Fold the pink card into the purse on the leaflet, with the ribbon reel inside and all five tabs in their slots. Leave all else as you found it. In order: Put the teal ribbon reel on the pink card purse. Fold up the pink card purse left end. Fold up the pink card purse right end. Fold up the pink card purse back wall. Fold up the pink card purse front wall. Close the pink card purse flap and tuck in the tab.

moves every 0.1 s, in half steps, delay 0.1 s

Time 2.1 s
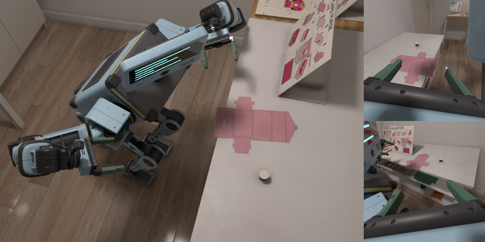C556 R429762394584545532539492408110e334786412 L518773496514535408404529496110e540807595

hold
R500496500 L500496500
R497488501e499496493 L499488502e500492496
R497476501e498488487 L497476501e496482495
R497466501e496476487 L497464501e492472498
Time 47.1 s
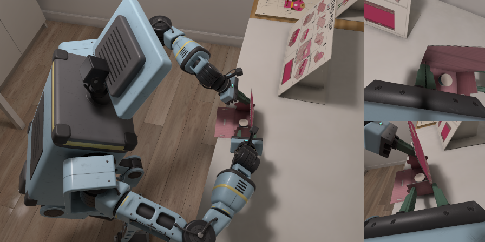C556 R539805437511553584599500486040e491771325 L545802470571570491487500401001e458763536

R495502502
hold
hold
R497498490
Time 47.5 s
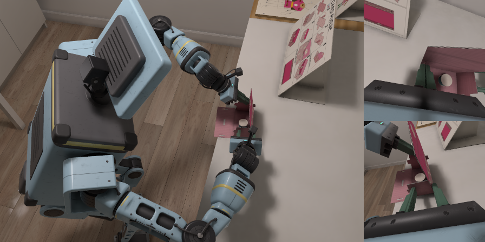C556 R538805437512553584599500486040e491771325 L545802470571570490486500401001e458763536

R498494478500498500460
R492496477
R482500486
R463506496 L504506500502498507500
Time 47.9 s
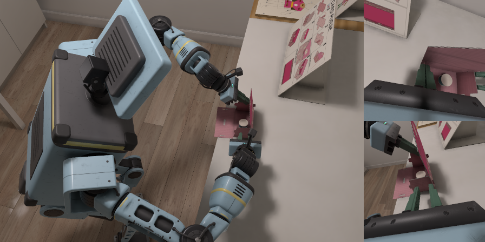C556 R536805434511553584599500487016e490771322 L545802470571570491487500401001e458763536

R446512500 L509504499502500516500
R430516502e488486476 L513504499505500526500
R424518507 L516504498505498532500
R431520511 L515506500504498527500
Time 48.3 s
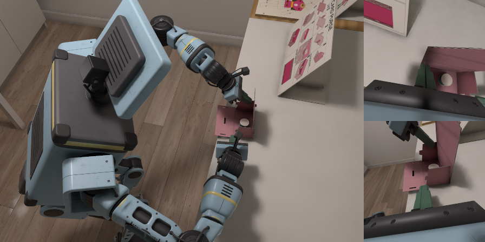C556 R523807433511553584599500487000e487769317 L547801470561579492487500401001e461760533

R442522516 L512506498503500520500
R459522522 L506508500502500512500
R476520527
R490516530
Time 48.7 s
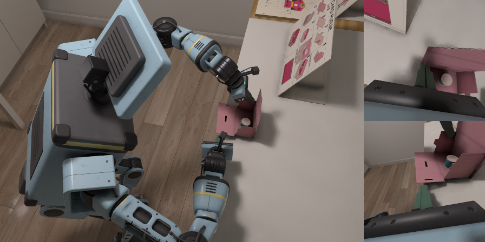C556 R512812437511553584599500487000e486770316 L549801470551586493487500401000e465757527

R503510531
R508498523
R513482510
R522468500e507474503
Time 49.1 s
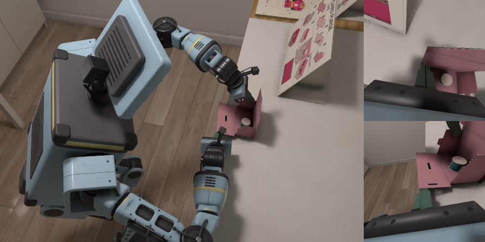C556 R512812442511553584599500487000e489773321 L549801470551586493487500401000e465757527

R531462497e508468501 L500508500
R538462496 L497508501500500494500
R539464498 L493510502499500487500
R535468499 L488510502497500480500
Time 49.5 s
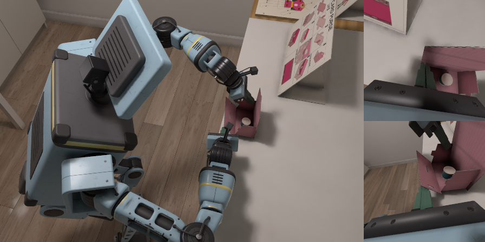C556 R519805442511553584599501487000e490767322 L549801470555584493488500401001e464757527

R530478499 L484512502498500473500
R527488498 L484512502497502475500e477516532
R522494498 L487510501497502481500
R518500498 L491508501497500490500
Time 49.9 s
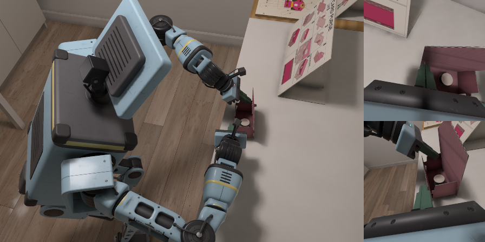C556 R525800442511553584599500487000e491766323 L546802470569571491487500401001e459761534

R515502500
R509502499
hold
hold
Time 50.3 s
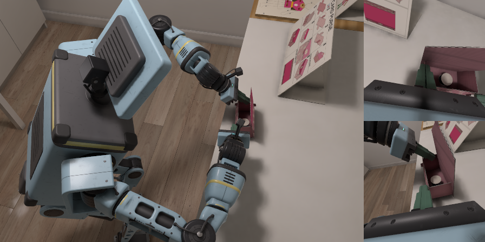C556 R527800442511553584599500487000e492766324 L545802471572569491488500401001e458762536

R493500491
R484500481500502500540 L496508499502502501519
R485502466500500500540
R495504457500500500540 L496506500
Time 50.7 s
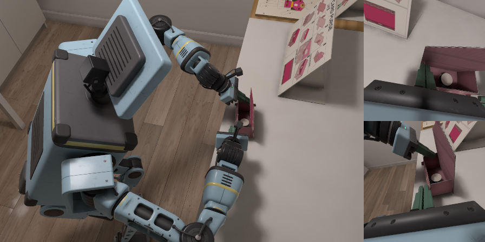C556 R525800439511553584599500487009e490766321 L545802470571570492488501401007e458762536

R515504461500500500540 L491488501
R531504469500500500540 L478474502502500501500
R539504483500500500537 L464466505503500499500
R538506498 L455466506503500499500
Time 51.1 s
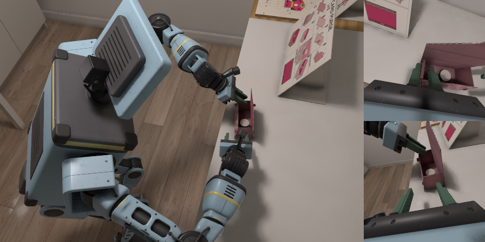C556 R530801431511553584599500486066e487767316 L541799471571570492487501401019e457761537

R529502514 L451480509
R519502527 L454498508502500501500e480494522
R512500535 L465520506e485504516
R508500535500500500500 L481536503e490518509
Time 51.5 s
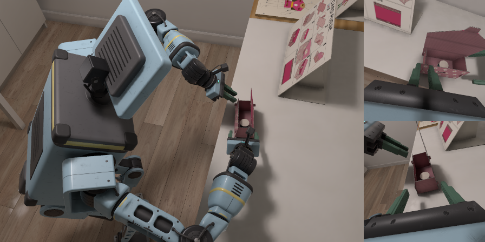C556 R535802435511553584599500487082e489769321 L531796472572569493487503401019e453759542

R504502527 L493544502e494524504
R503500519500500500473 L498540499e498518499
R501500509 L504532500
L512524498
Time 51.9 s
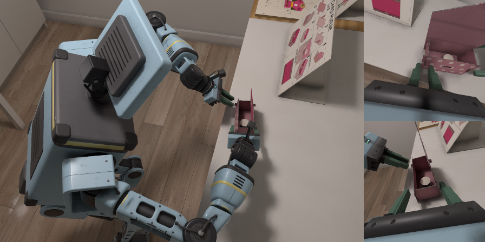C556 R536802440511553584599500487068e492769326 L530805472571570493487503401019e452763543

L512518498
R500500500500500500516 L512514498
hold
hold
